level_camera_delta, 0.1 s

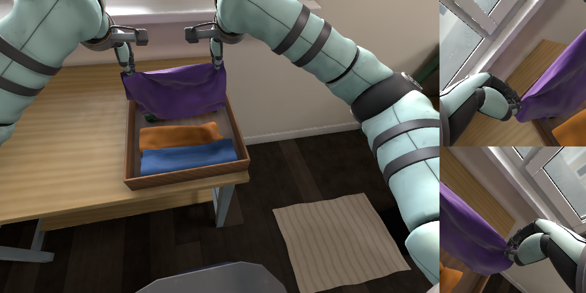R 7 295 430, 0 100 -1, -18 1 98, 0, tips 13 36 103, 17 47 104, 3 46 104. L -194 293 391, 0 100 0, 18 0 -98, 0, tips 13 -35 102, 18 -47 104, 4 -47 104. Base. Camera 493, 4 84 54, 100 -5 0

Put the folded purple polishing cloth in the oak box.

R500518503500500500500t500506498i500495498m500499500 L499519503500500500500t500495499i500504499m500501500 B500500500
